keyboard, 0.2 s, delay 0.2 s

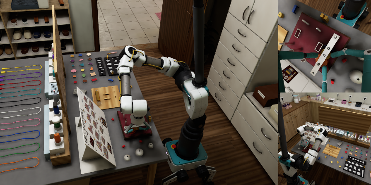R 42 1184 976, -5 95 29, 26 30 -92, 43, tips 0 -28 167, 24 14 167, -25 14 167. Base. Camera 1228, 4 67 74, 100 -6 0

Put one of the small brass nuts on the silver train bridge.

> r18 x1
